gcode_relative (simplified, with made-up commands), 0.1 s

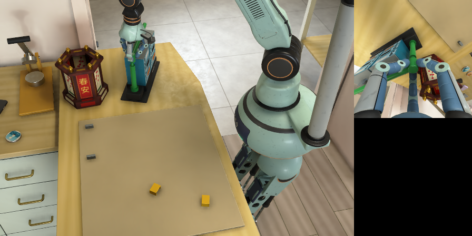R 460 -245 209, 7 -6 -100, 98 19 5, 17, tips 0 -16 145, 15 8 145, -14 8 146. Base. Camera 524 940 1046, -14 -70 -70, -98 19 1

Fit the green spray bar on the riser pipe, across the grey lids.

G91 G1 X0.4 Y-0.1 Z-3.2 A0.0 B0.0 C0.0 S2.0
M100 (index) 1.0 0.1 0.9
